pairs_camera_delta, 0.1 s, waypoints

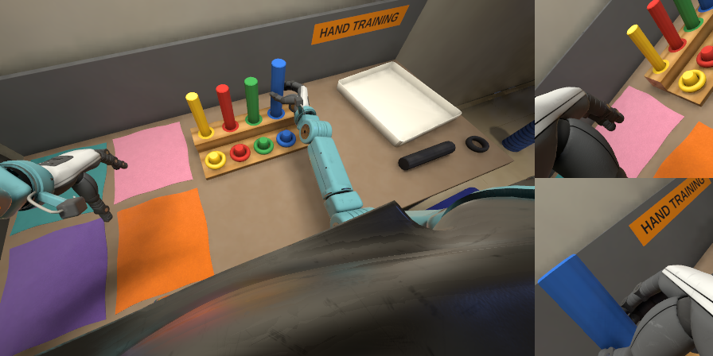R 35 -290 676, -80 -42 43, 59 -71 39, 35, tips 15 21 124, 21 71 125, 4 72 125. L -315 22 420, 0 49 87, 12 87 -48, 96, tips 15 12 123, 21 -106 124, 4 -106 125. Base. Head -22 61. Camera 1410, 0 -49 -87

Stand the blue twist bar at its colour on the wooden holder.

R: position x=+0 y=+5 z=+8 grip=-15 thumb thumb_x=+4 thumb_y=+31 thumb_z=-10 index index_x=-1 index_y=-21 index_z=-6 middle middle_x=+0 middle_y=-12 middle_z=-4 | L: position x=+0 y=+0 z=-1 index index_x=+0 index_y=+0 index_z=+0 | base forward=+0 left=+0 turn_left=+0.0
